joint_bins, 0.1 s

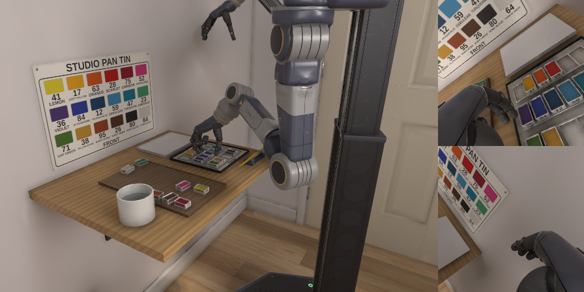R joints 92 88 -45 111 93 -98 18, 366 -383 409, 0 0 -100, 100 0 0, 96, tips 15 -12 123, 21 106 124, 4 106 125, -13 107 122, -28 104 102. L joints -65 0 11 110 -24 -81 38, 341 -41 64, 2 -1 -100, -97 24 -2, 44, tips 15 -17 124, 24 -76 125, 7 -76 125, -10 -40 61, -22 -39 57. Torso joints 674. Base. Camera 117 965 495, 17 -91 -37, -98 -18 0

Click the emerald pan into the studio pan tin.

128 128 128 128 128 128 128 255 128 128 128 128 128 128 128 128 128 128 128 128 128 128 128 131 137 130 120 122 124 135 117 128 128 128 128 128 128 128 128 128 128 128 128 128 129 129 128 128 128 128
